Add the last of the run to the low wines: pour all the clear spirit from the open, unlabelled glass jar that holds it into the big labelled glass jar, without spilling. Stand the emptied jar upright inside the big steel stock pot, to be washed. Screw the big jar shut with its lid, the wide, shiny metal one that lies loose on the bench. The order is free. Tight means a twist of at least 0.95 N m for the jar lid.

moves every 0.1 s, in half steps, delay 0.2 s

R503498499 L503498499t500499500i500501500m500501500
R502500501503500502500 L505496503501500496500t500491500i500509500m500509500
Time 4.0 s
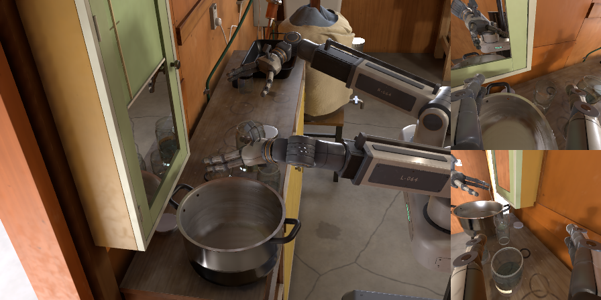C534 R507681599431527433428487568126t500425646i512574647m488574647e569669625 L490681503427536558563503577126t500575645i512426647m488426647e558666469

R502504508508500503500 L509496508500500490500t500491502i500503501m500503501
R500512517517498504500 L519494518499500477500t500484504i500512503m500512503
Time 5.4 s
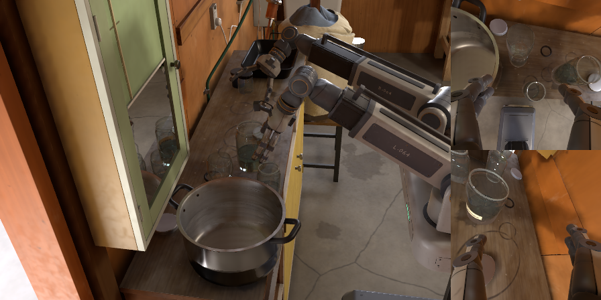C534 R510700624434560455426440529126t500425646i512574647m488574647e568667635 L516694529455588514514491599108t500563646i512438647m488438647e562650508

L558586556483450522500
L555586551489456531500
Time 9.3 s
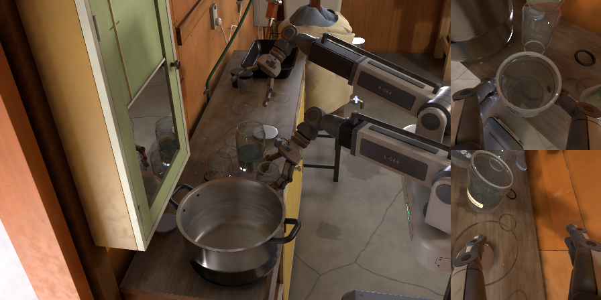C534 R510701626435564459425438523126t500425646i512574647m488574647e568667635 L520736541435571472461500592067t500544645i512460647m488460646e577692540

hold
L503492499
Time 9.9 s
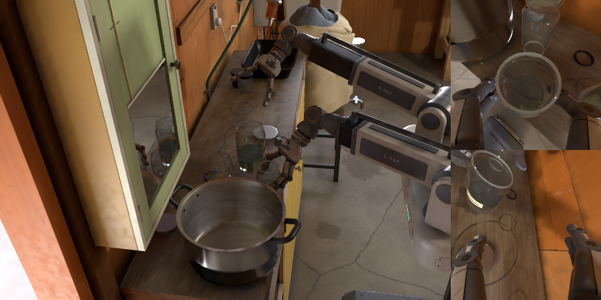C534 R510701626435564459425438523126t500425646i512574647m488574647e568667635 L520734541435571472461500592067t500544645i512460647m488460646e577691540

L536416544499518502500
L546426557498528499500
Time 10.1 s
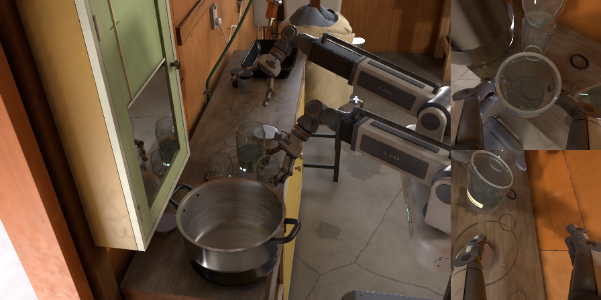C534 R510701626435564459425438523126t500425646i512574647m488574647e568667635 L520728541435571473461500592067t500544645i512460647m488460646e577687540

L540440556495532497500
L516456540488532492500
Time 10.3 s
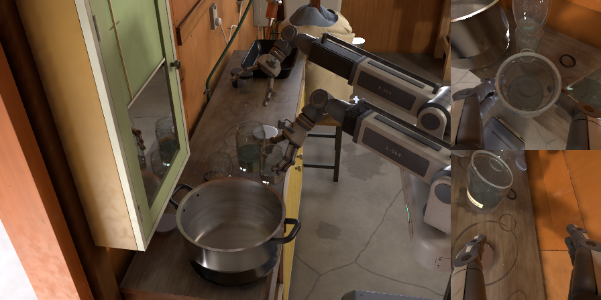C534 R510701626435564459425438523126t500425646i512574647m488574647e568667635 L524720547433571477468500595067t500544645i512460647m488460646e580681541

L494468520482530488500
L478474507478530485500
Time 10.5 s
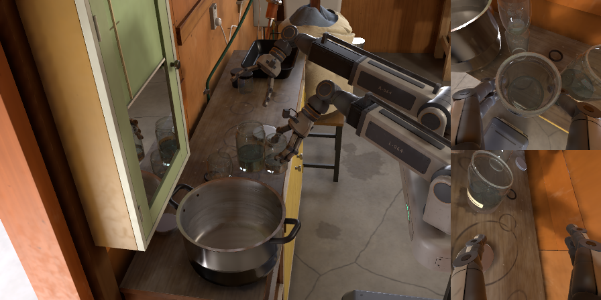C534 R510701626435564459425438523126t500425646i512574647m488574647e568667635 L528715552432571483479503598067t500544645i512460647m488460646e584676543

L473476501476532486500
L473476501476532486500
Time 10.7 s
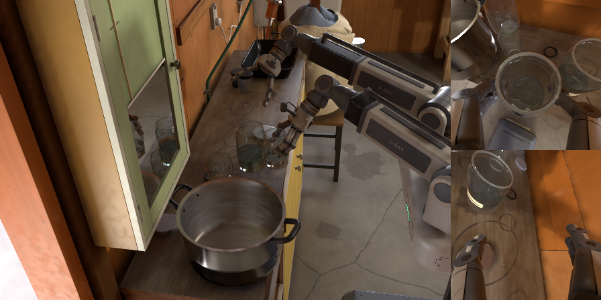C534 R510701627435564459425438523126t500425646i512574647m488574647e568667635 L526712554434573485489511599067t500544645i512460647m488460646e583673544

L474476502476530486500
L477476501479528488500
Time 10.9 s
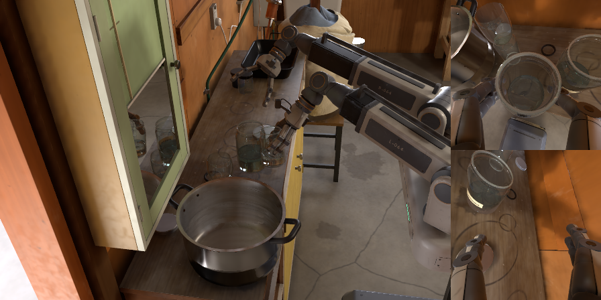C534 R510701626435564459425438523126t500425646i512574647m488574647e568667635 L523711554436575486501520598067t500544645i512460647m488460646e579670544

L480480501482526488500
L483482500485520490500
